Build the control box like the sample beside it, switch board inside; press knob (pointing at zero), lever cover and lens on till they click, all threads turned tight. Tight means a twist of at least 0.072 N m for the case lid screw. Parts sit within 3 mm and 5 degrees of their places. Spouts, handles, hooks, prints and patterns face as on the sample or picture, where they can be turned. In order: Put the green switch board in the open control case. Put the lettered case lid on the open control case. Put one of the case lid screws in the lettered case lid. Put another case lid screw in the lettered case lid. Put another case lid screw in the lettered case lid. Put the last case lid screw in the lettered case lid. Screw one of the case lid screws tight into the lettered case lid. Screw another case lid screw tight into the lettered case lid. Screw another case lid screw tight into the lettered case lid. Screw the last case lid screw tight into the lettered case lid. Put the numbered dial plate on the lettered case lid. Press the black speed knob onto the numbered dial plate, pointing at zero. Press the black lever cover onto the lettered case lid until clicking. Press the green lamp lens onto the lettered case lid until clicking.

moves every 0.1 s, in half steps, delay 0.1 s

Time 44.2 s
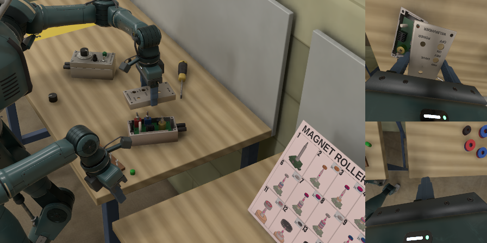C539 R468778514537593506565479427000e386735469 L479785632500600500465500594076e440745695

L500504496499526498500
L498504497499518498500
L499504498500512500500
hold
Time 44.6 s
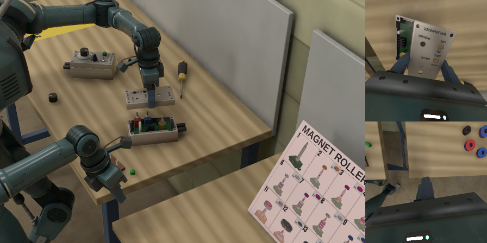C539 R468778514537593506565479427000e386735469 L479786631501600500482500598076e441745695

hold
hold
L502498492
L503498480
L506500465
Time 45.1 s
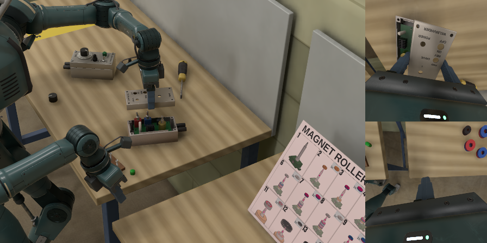C539 R468778514537593506565479427000e386735469 L479786629500600500483500599076e441745694

L508502452
L509508447
L508516452500498500500
L507522467
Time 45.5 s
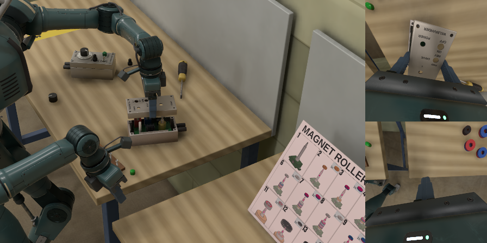C539 R468778514537593506565479427000e386735469 L481787619500600500483500599076e445745686

L503526480
L501524490
L499520498
L500514500
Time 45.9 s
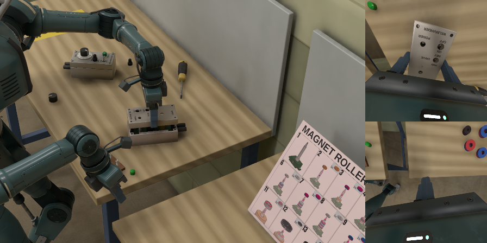C539 R468778514537593506565479427000e386735469 L482793616500600500482500598076e446748681

L500508500
hold
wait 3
L500500500
L500504500
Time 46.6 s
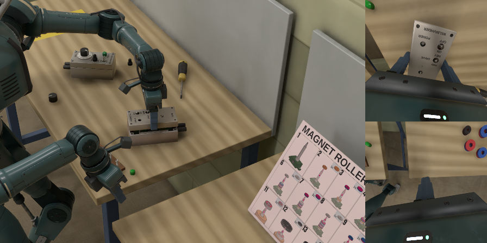C539 R468778514537593506565479427000e386735469 L482794616500600500482500598076e446749681

L501508502
L501512502
L500514500
L500514500
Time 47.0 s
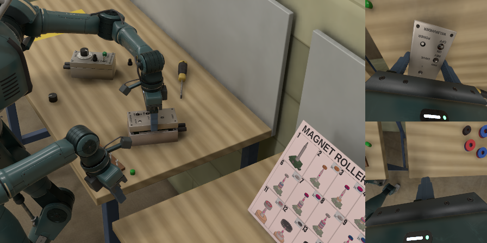C539 R468778514537593506565479427000e386735469 L482797616500600500482500598076e445750682

L500512500
L500508500
L500504500
hold
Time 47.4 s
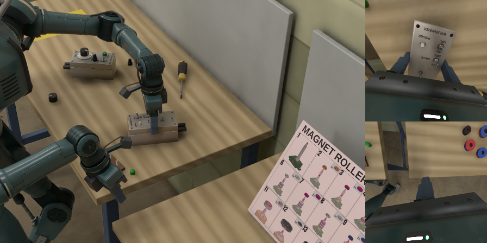C539 R468778514537593506565479427000e386735469 L482799616500600500482500598076e445751682

hold
L500504500500500500512
hold
hold
hold
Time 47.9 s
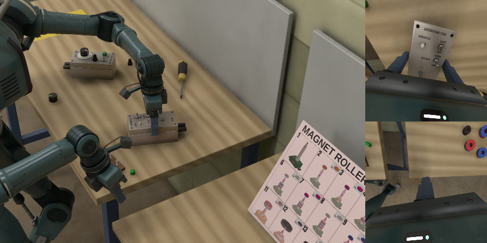C539 R468778514537593506565479427000e386735469 L482799616500600500482500598088e445751682

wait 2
L500494500
L500488500
L500478500
L500470500
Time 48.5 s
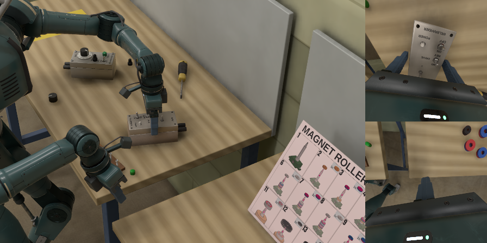C539 R468778514537593506565479427000e386735469 L482798616500600500482500598088e445750682

L495460496500498500500
L490456490500494500493
L479458475500488500500
L465468462500484500493
